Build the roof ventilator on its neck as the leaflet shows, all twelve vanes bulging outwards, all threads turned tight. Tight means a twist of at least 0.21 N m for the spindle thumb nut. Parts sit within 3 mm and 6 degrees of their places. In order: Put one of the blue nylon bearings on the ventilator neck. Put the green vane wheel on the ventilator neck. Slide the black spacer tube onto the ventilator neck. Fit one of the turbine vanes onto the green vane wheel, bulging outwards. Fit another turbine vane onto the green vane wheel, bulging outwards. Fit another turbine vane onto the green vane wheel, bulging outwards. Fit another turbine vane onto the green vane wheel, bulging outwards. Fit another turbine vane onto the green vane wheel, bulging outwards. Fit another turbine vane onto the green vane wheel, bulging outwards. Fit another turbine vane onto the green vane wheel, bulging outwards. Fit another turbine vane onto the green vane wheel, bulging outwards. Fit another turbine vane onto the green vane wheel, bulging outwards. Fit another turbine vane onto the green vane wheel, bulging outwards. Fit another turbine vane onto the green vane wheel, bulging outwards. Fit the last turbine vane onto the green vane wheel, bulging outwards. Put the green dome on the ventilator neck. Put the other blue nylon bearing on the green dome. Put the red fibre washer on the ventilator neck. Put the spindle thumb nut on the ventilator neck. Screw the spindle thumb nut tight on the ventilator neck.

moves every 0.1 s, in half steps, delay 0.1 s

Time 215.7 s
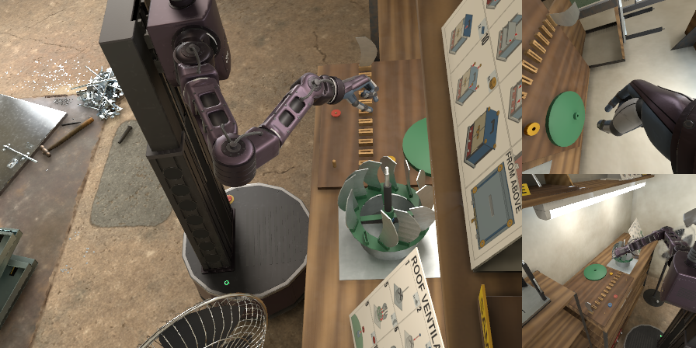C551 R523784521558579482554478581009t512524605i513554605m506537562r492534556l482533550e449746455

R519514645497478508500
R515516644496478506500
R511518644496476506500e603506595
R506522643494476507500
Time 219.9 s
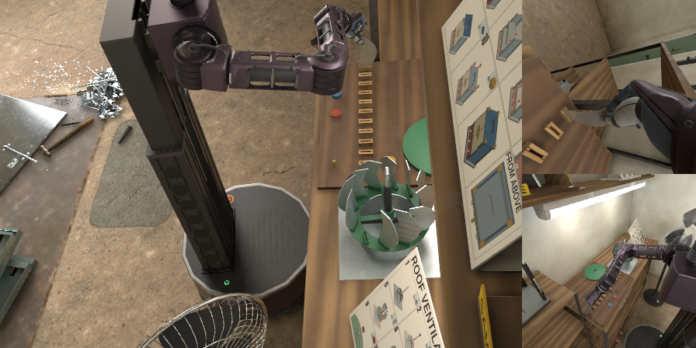C551 R524809609550587495510500599000t513535605i515545606m506537555r492534551l482533545e497757522

R498472501
R498456490500502500500
R497450471500506500500r500501499l500501500
R497444443502514499500
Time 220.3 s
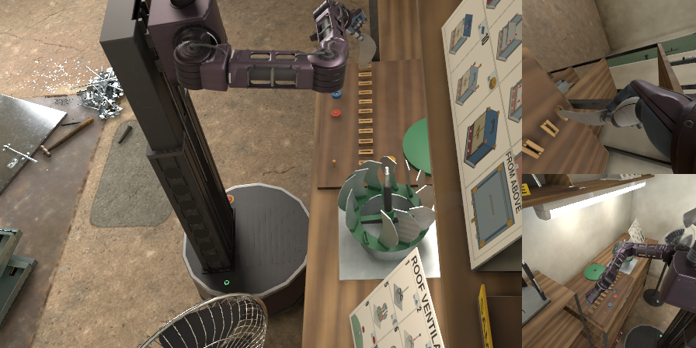C551 R524804607550587494511500599000t513535605i515545606m506537555r492534549l482534544e497755522

R497436413502520499500e493458426
R496428394502524499500e485448405
R496422384500526500500
R495424382500528500500
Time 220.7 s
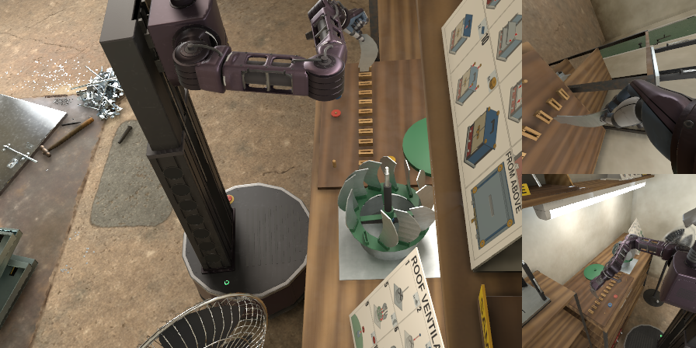C551 R524792590549587489524499597000t512535605i515545606m506537555r492535549l482534544e496747508

R496426377500530500500
R493432376502530499500
R493434372502530499500
R491442371500530500500e429462405
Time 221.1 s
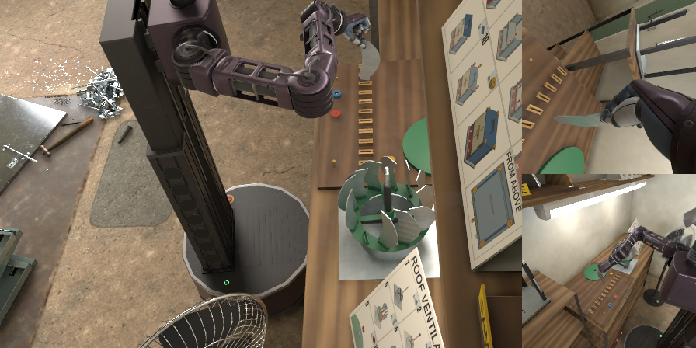C551 R523778566546587481542497591000t512535605i515545606m506537555r492535549l482534544e488739489

R492446368500530500500t502508497r500501499
R489452367500530500500
R489456367500530500500
R488458363499530498500
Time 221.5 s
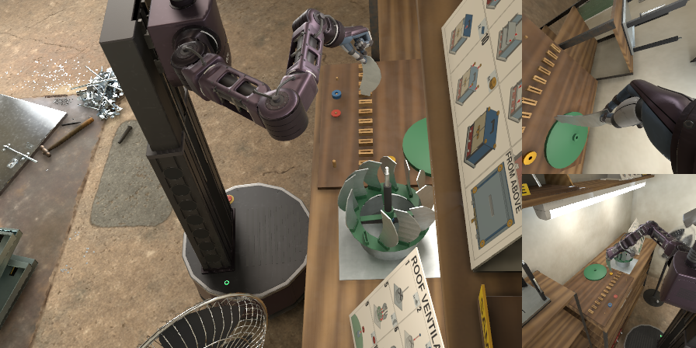C551 R521768541542587474558496581000t513535605i515545606m506537555r492536548l482534544e474734471

R488462363499530498500
R487466366499530498500
R488470374500530500500
R489474384500528500500
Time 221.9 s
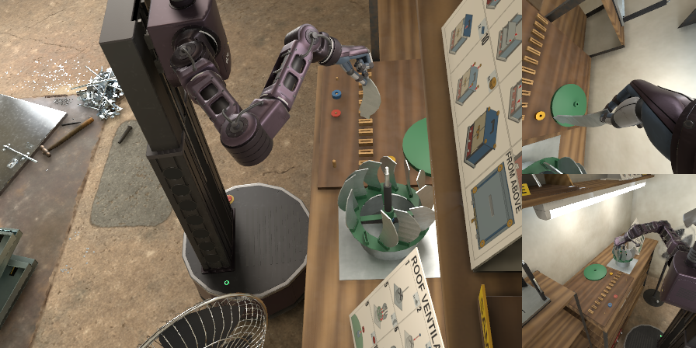C551 R519761514537586466573495568000t513535605i515545606m506537555r492536548l482534544e454734458

R491478394499524498500
R492480396497522499500t503509497
R490482390497524499500
R489484382499528498500
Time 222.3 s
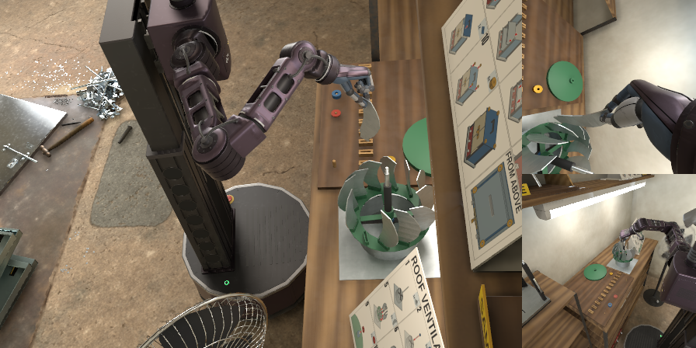C551 R517757492532586460583495556000t513535605i515545606m506537555r492536548l482534544e439737452

R489486371499530498500
R488492363499532498500
R488498359499532496500
R487512361499534496500
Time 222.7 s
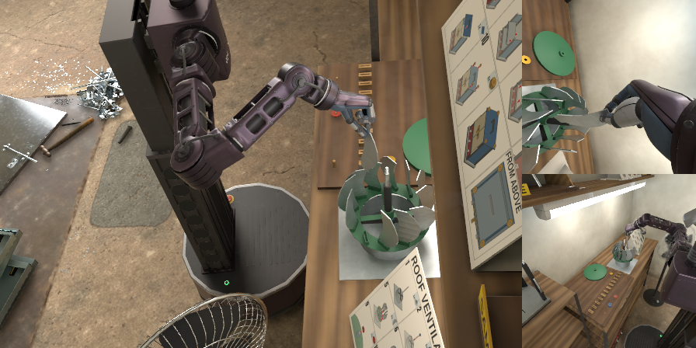C551 R515755467525586455592494538000t513535605i515545606m506537555r492536548l482534544e428739450

R489526365499534496500
R488550376499534496500
R491576392499532496500
R491596411498530494500
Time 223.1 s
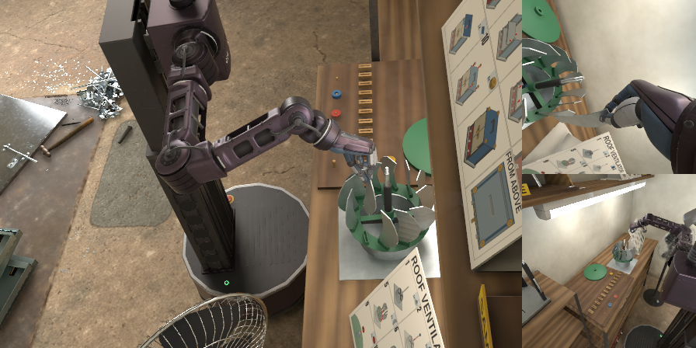C551 R512762441516585451598491517000t513535605i515545606m506537555r492536548l482534544e419741450

R495602431500526494500
R495594455498520494500
R496572484499514496500
R496546512499510498500
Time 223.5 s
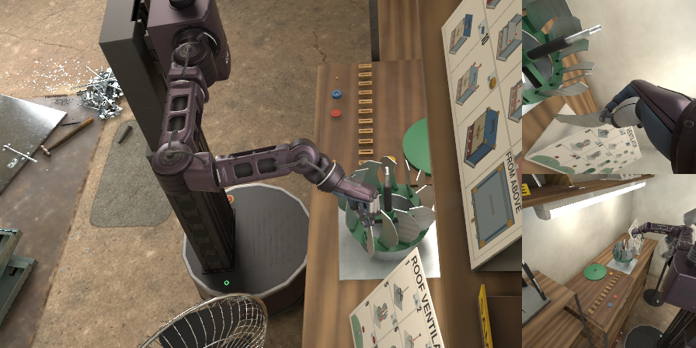C551 R510780428511585448599488501000t513535605i515545606m506537555r492536548l482534544e416742450

R498522529
R498508533
R499500524
R501498513
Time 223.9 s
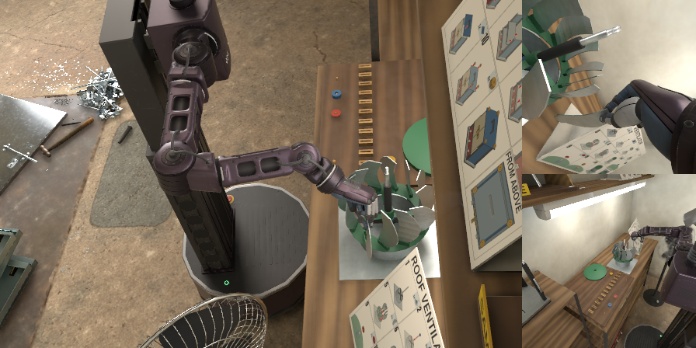C551 R510784432509585448599487498000t513535605i515545606m506537555r492536548l482534544e416742450

hold
hold
hold
hold
